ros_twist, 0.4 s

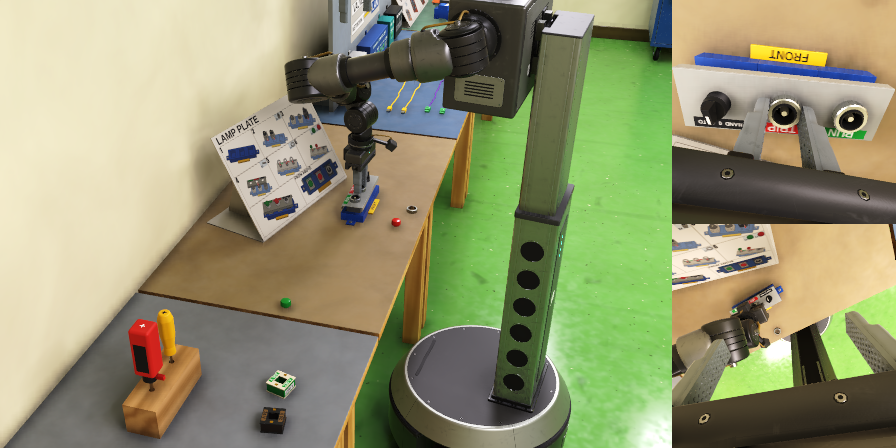R 452 -51 502, 0 0 -100, -14 -99 0, 110. L 375 95 63, 0 0 -100, -1 100 0, 28. Base. Camera -379 1968 1166, 35 -78 -52, -92 -40 0

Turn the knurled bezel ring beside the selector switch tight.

right_twist: {linear: {x: 0.000, y: 0.000, z: 0.000}, angular: {x: 0.00, y: 0.00, z: 0.00}}
right_gripper: {position: 0.110}
left_twist: {linear: {x: 0.000, y: -0.001, z: 0.000}, angular: {x: 0.02, y: 0.01, z: -1.78}}
left_gripper: {position: 0.000}
cmd_vel: {linear: {x: 0.000, y: 0.000}, angular: {z: 0.000}}
